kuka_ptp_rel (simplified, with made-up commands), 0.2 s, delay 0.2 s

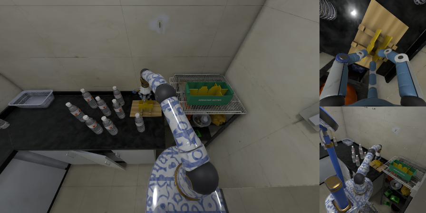R joints -23 64 0 48 8 65 19, 640 281 166, -1 13 -99, 100 1 -1, 29, tips 0 -23 147, 19 11 147, -19 11 146. Torso joints 583. Base. Head 0 52. Camera 16 152 849, 62 0 -78, 0 -100 0

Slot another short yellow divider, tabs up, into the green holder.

PTP_REL {A1 -0.16, A2 -0.24, A3 -0.15, A4 0.50, A5 -0.11, A6 -0.48, A7 0.18}
GRIP(28.4)
